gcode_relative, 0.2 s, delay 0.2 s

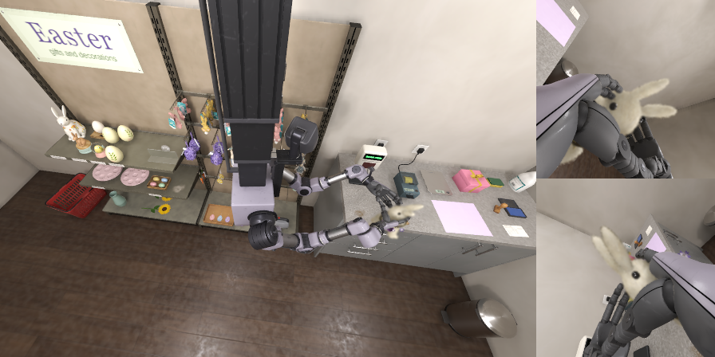R 685 -72 303, 33 94 10, 92 -30 -24, 96, tips 14 -5 124, 30 143 97, 5 154 101, -20 146 96, -44 122 86. L 688 -41 299, -11 -99 9, -96 13 23, 96, tips 15 12 123, 28 -120 114, 5 -126 122, -14 -87 125, -42 -114 94. Base. Camera -1 -548 1194, 7 60 -80, 100 -6 5

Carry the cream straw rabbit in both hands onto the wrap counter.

T2 M100 (ring) -0.2 1.2 -1.3
M100 (base) 9.1 -1.9 0.1
